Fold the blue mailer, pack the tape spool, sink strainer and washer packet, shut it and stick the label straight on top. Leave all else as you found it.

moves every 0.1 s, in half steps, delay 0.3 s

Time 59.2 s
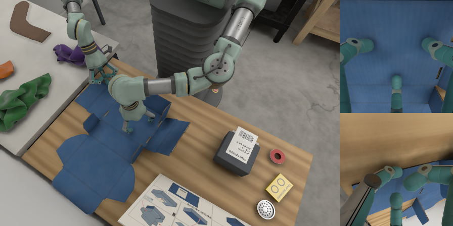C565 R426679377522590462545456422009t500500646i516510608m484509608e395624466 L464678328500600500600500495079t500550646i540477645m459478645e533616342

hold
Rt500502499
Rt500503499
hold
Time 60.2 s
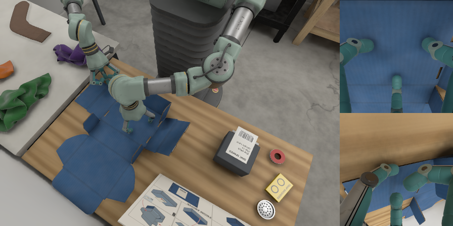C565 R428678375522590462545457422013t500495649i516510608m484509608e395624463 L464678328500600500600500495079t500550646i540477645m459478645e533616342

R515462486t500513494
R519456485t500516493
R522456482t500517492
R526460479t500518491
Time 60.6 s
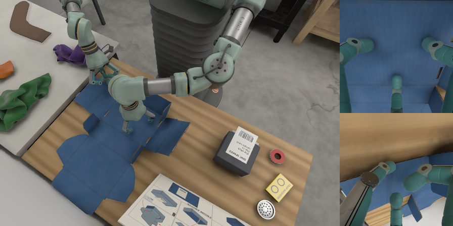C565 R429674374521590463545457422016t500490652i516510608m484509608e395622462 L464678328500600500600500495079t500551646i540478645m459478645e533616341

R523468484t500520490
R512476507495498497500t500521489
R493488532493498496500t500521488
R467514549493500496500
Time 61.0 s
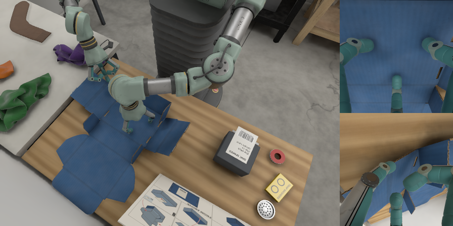C565 R431667373521590463545457421015t500492651i516510608m484509608e394619459 L464678328500600500600500495079t500551646i540478645m459478645e533616341

R444536559493500496500t500495502
R434550549495500495500t500490506
R434548534495500497500t500489506e500500560
R455532517
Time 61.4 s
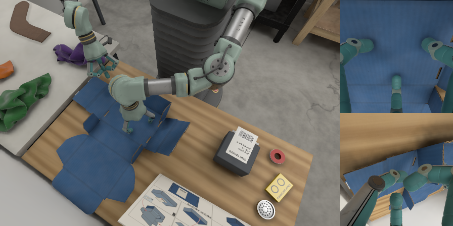C565 R427668379523589460544454423017t500511641i516510608m484509608e393620470 L464678328500600500600500496079t500550646i540477645m460477645e533616342

hold
hold
hold
R500502500
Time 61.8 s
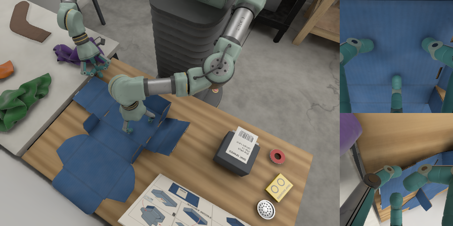C565 R418675384524587458544451424010t500500647i516510608m484509608e393619478 L464678328500600500600500496079t500550646i540477645m460477645e533616342

R498514500
R495526497
R486524485
R476508471
R475470465
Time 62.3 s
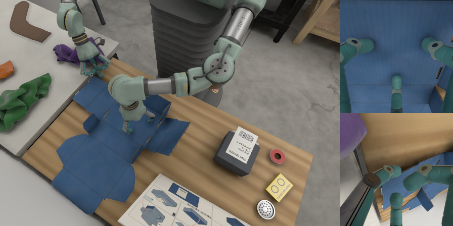C565 R418676384524587458544451424009t500500647i516510608m484509608e393620478 L464678328500600500600500495079t500550646i540477645m459477645e533616342

R482434467
R503410470498500499500
R526400471495500497500
R547402466493500496500
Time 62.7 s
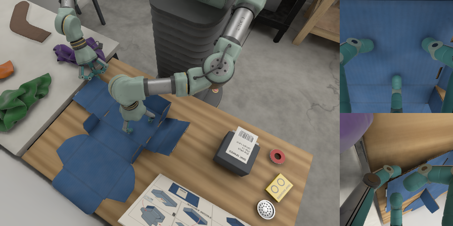C565 R414676380524587458544451424009t500500647i516510608m484509608e393620474 L464678328500600500600500496079t500550646i540477645m459478645e533616342

R560406459493500496500
R573420452490500494500
R582432447488500493500
R585450444486500493500t500502499e509504442
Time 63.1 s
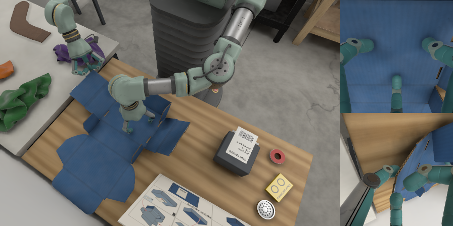C565 R418660375526586455543448426010t500499647i516510608m484509608e392615469 L464678328500600500600500496079t500550646i540477645m459478645e533616342

R585466444488500493500
R583482445490500494500
R578492448493500496500t500503499
R555498462
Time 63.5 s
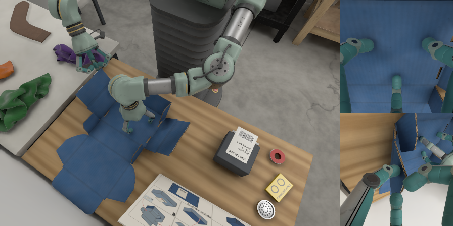C565 R432649366529581450541442430010t500499647i516510608m484509608e393615459 L464678328500600500600500496079t500550646i540477645m460478645e533616342

R523500484t500502499
R472500519502500500500
R428502552504500501500
R402510571507500502500
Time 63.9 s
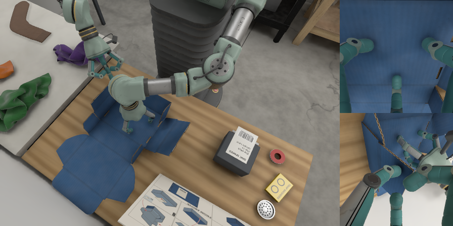C565 R444647358531579446539438432010t500501647i516510608m484509608e396618450 L464678328500600500600500496079t500550646i540477645m460477645e533616342

R399524574507500504500t500499500
R415534566507500504500
R434540557507500504500
R448542550507500504500t500499501
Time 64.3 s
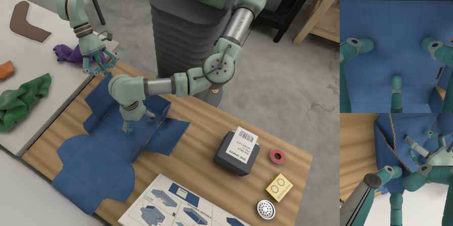C565 R432648367530580448540440430010t500502646i516510608m484509608e392616464 L464678328500600500600500495079t500550646i540477645m459478645e533616342

R454538546507500504500
R462510540509500504500
R471476534512500507500
R484444518516500508500
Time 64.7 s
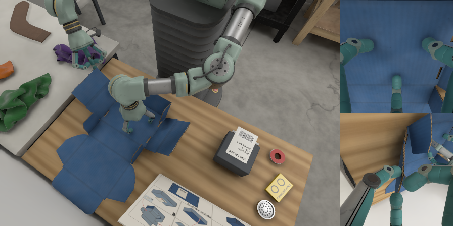C565 R420655377528583451541444428010t500500647i516510608m484509608e391615474 L464678328500600500600500495079t500550646i540477645m459478645e533616342

R493434506519500510500
R499448496514500507500
hold
R501492498
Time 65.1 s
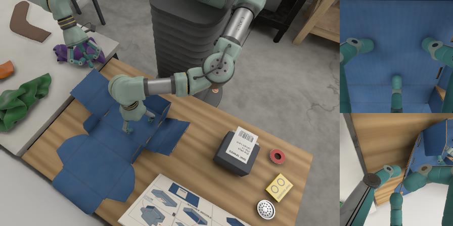C565 R415651382525587457543451424010t500500647i516510608m484509608e390609475 L464678328500600500600500495079t500550646i540477645m459478645e533616342

hold
hold
hold
hold
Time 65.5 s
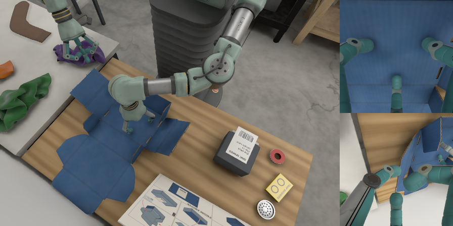C565 R415647382522590461544455422009t500500647i516510608m484509608e389607472 L464678328500600500600500495079t500550646i540477645m459478645e533616342

R503498497
hold
hold
R501500498
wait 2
Rt500496501i501500504m499501504
Rt500476507i508505521m492505521
Rt500451508i529517537m471517537
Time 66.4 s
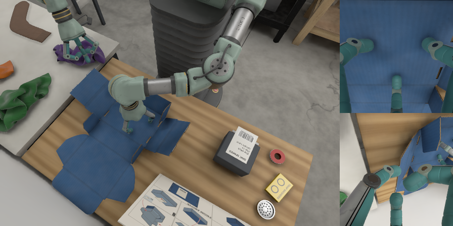C565 R415647382522589461544455422009t500500647i516510608m484509608e389607472 L464678328500600500600500495079t500550646i540477645m459478645e533616342

Rt500432501i543525534m457525534
Rt500441493i546526518m454527518
Rt500463491
Ri515509498m485509498
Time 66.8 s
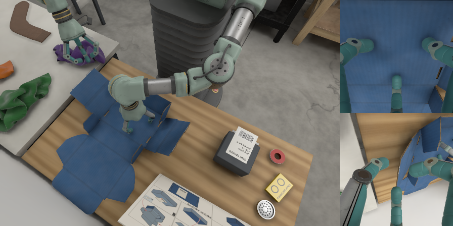C565 R415647382522589461544455422075t500455656i540523644m460523644e389607472 L464678328500600500600500495079t500550646i540477645m459478645e533616342

hold
hold
R501496471504492507500t500507500i496497500m504497500
R502494442507484513500m504497500e502482423
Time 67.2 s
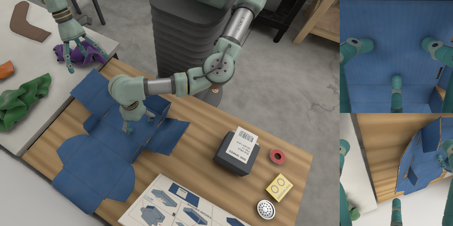C565 R415647382522589461544455422142t500419647i570541647m430541647e389607472 L464678328500600500600500495079t500550646i540477645m459478645e533616342

R503494419511478518500i496497500m504497500
R504494415511478520500t500503500i496498500m504498500
R504494415511478520500i496498500m504498500
R504494415509478520500t500502500i496498500m504498500
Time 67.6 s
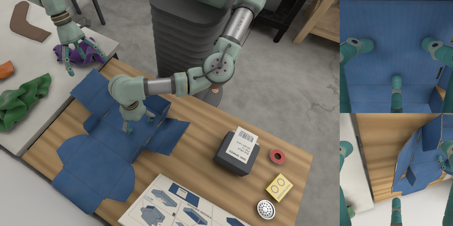C565 R415646375520592466552460425135t500425647i566538647m434538647e390605462 L464678328500600500600500495079t500550646i540477645m459478645e533616342

R502494415509478520500t500502500i496498500m503498500
R503494417509478520500t500503500i496498500m503498500
R503494417509478520500t500503500i496498500m503498500
R504494417511478520500t500503500i496498500m503498500
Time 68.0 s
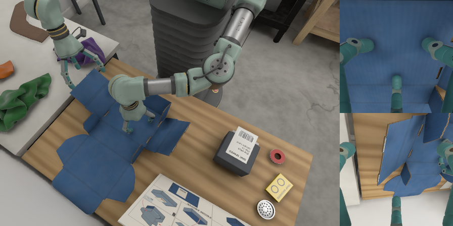C565 R416646361513596473566472430126t500428647i561535647m439535647e394600444 L464678328500600500600500496079t500550646i540477645m459478645e533616341

R504494415511478520500t500503500i496498500m503498500
R504496417509478518500t500503500i496498500m504498500
R504502423508482515500t500503500i496498500
R505508429505488511500t500503500i496498500m504498500
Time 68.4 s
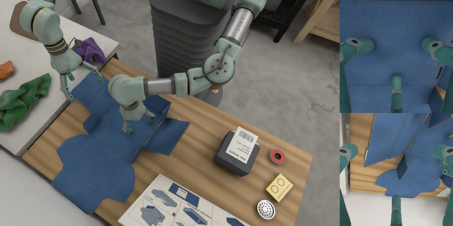C565 R416645347505598481577484439118t500432647i556533647m442533647e402594427 L464678328500600500600500496079t500550646i540477645m459478645e533616342

R505516437502494508500t500503500i496497500m504498500
R506522441t500503500i496497500m504498500
R505528445t500504500i496497500m504498500
R506528447500500500500t500504500i496498500m504498500
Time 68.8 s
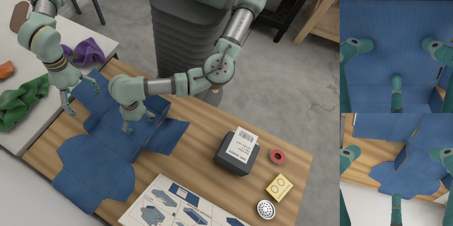C565 R417646334499599484583492445109t500436647i552530647m446531647e412591413 L464678328500600500600500496079t500550646i540477645m460477645e533616342

R505528453t500504500i496498500m504498500
R506528464t500504500i496498500m504498500
R503530477t500504500i496498500m504497500
R502530489t500504500i496497500m504497500
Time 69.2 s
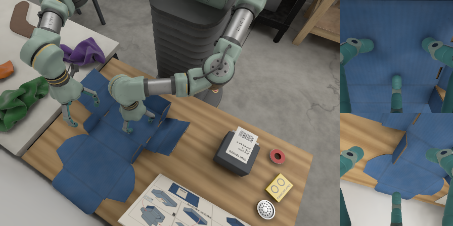C565 R418651325499599485584492446099t500440647i548528647m451529647e421593404 L464678328500600500600500496079t500550646i540477645m460477645e533616341

R501530496t500504500i496497500m504497500
R500528498t500504500i496497500m504498500
R500528500i496498500m504498500
R500530500t500503500i496498500m504498500
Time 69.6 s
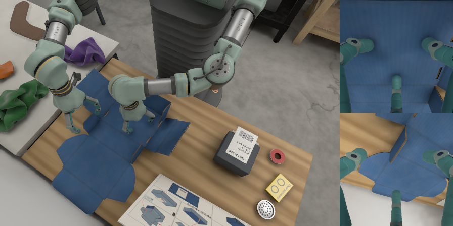C565 R418656322499599484584492446089t500445647i543525647m455526647e426596401 L464678328500600500600500496079t500550646i540477645m460477645e533616341

R500530502t500504500i495498500m504498500
R500530500t500504500i496498500m504498500
R500528500t500505500i496498500m504497500
R500530500t500505500i496497500m504497500
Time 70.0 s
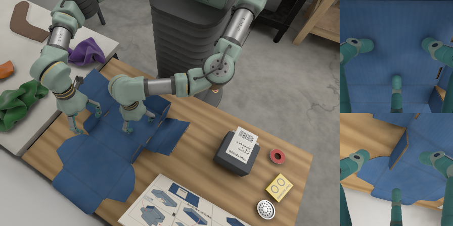C565 R418661322499599484584492446079t500449647i539522647m459524647e426599401 L464678328500600500600500496079t500550646i540477645m460477645e533616341

R502530501t500505500i496497500m504497500
R502528501t500505500i495497500m505498500
R502520500t500505500i495497500m505498500
R500510500t500506500i495497500m505498500
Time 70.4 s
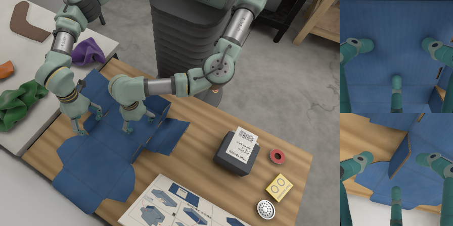C565 R418666322499599484584492446069t500455647i534520647m464521647e427602401 L464678328500600500600500496079t500550646i540477645m460477645e533616341

Rt500506500i495497500m505497500
Rt500506500i495497500m505497500
Rt500506500i495497500m505497500
Rt500506500i495497500m505497500
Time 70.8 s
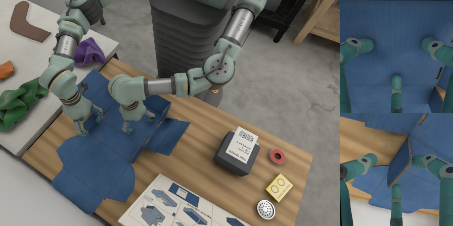C565 R418669322499599484584492446056t500461647i529516647m469518647e428604401 L464678328500600500600500496079t500550646i540477645m460477645e533616341

Rt500506500i495497500m505497500
Rt500506500i495497500m505497500
Rt500506500i495497500m505497500
Rt500506500i495497500m505497500
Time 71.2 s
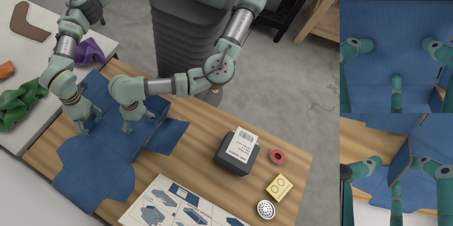C565 R418668322499599484584492446042t500468647i523513647m475515647e428604401 L464678328500600500600500496079t500550646i540477645m460477645e533616341

Rt500506500i495497500m505497500
R500500502t500506500i495497500m505497500
Rt500506500i495497500m505497500
Rt500506500i495497500m505497500
